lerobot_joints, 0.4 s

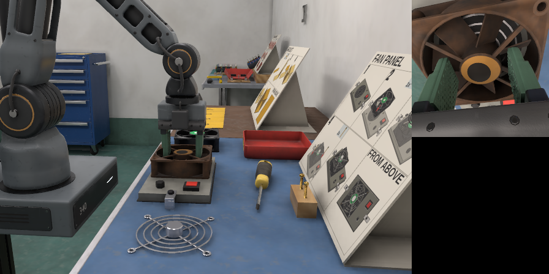R joints -1 4 129 0 47 -91, 389 4 58, 0 0 -100, 100 2 0, 58. Torso joints 398. Base. Camera 503 -768 288, -8 97 -25, 100 9 1
{"j1.pos": -0.5, "j2.pos": 4.4, "j3.pos": 129.1, "j4.pos": 0.1, "j5.pos": 46.6, "j6.pos": -90.5, "grip.pos": 61, "t1.pos": 398.5, "forward.pos": 0.0, "left.pos": 0.0, "turn_left.pos": 0.0}

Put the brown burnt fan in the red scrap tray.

{"j1.pos": -0.5, "j2.pos": 4.4, "j3.pos": 129.1, "j4.pos": 0.1, "j5.pos": 46.6, "j6.pos": -90.5, "grip.pos": 19, "t1.pos": 398.5, "forward.pos": 0.0, "left.pos": 0.0, "turn_left.pos": 0.0}
